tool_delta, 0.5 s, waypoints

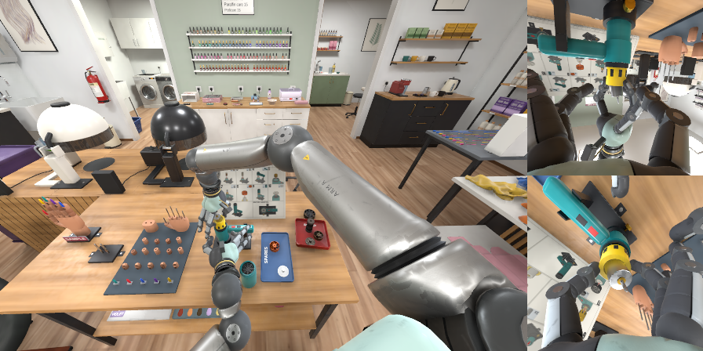R -182 574 474, 1 100 0, -60 1 -80, 38, tips 0 -29 144, 23 79 145, 0 27 146, -23 78 146. L -154 577 393, -27 34 90, -96 -1 -28, 61, tips 0 40 145, 23 -101 131, 0 -39 147, -23 -101 131. Base. Head -24 36. Camera 733, 0 59 80, 100 0 0

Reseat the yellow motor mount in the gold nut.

R501500510500500500485t500526490i500500500m500462482r500500500 L500500500500500500501t500500500i500498498m500500500r500498498 B500500500 E501500
